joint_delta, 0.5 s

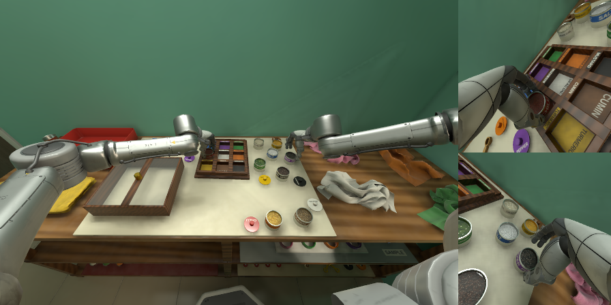R joints 88 85 -116 117 39 -37 86, 629 -399 80, 0 0 -100, 100 -6 0, 67, tips 12 9 134, 25 93 136, 6 92 135, -11 43 72. L joints 74 37 -79 97 49 -55 53, 712 0 64, 3 3 -100, -84 55 -1, 48, tips 13 -19 134, 26 -83 135, 6 -83 136, -12 -47 60. Torso joints 660. Base. Camera 138 -15 565, 74 -12 -67, -16 -99 0

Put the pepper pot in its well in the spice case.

R453485513475450516532481t502507500i500488500m500488500r500500499 L525519497515532508486506t499505500i500496500m500496500r500501500 T499 B500500500
